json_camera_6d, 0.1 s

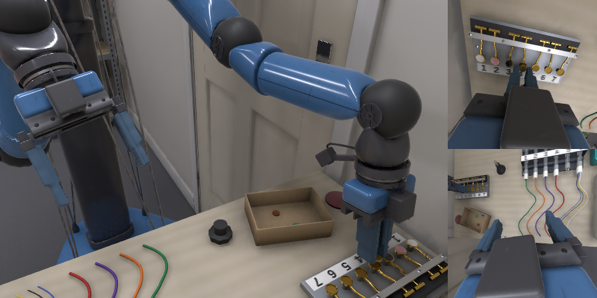R -151 34 409, 45 89 6, -78 43 -46, 94. L 228 154 503, 9 92 38, -88 25 -41, 14. Camera 443, 0 -86 -52
{"right": {"position": [-0.151, 0.034, 0.409], "rotation": [0.435, -0.162, -0.886, -0.778, 0.428, -0.460], "gripper": 0.094}, "left": {"position": [0.228, 0.154, 0.503], "rotation": [0.475, 0.295, -0.829, -0.876, 0.251, -0.413], "gripper": 0.014}}

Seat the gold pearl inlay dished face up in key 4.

{"right": {"position": [-0.151, 0.034, 0.409], "rotation": [0.435, -0.161, -0.886, -0.778, 0.428, -0.460], "gripper": 0.094}, "left": {"position": [0.229, 0.162, 0.507], "rotation": [0.475, 0.294, -0.829, -0.876, 0.251, -0.412], "gripper": 0.011}}
